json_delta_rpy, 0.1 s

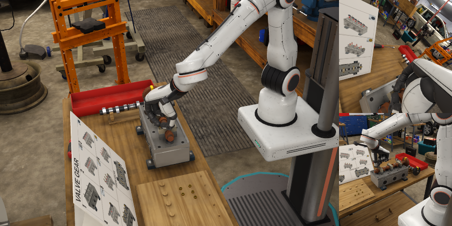R 559 87 154, -2 0 -100, 56 -83 -1, 0, tips 25 54 154, 26 79 157, 10 64 91, -14 60 81, -31 59 74. Base. Camera 758 1172 958, -17 -81 -56, -97 24 -5

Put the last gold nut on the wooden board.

{"arm": {"position": {"x": 0.8, "y": -0.7, "z": 0.6}, "rotation": {"roll": -0.2, "pitch": 0.0, "yaw": 9.6}, "middle": {"middle_x": 0.0, "middle_y": 0.1, "middle_z": -1.0}}}
